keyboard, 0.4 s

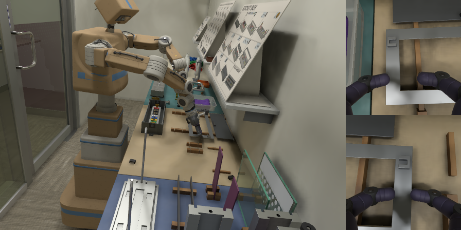R 232 604 1122, 50 87 -1, -2 0 -100, 19, tips 0 -19 130, 0 17 130. L 218 572 1470, 50 87 -1, -2 0 -100, 36, tips 0 27 130, 0 -26 131. Base. Camera 627, 5 40 91, 99 -12 0

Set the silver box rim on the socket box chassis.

R> a1 s15 x15 thumb 0 4 -2 index 0 -3 -2
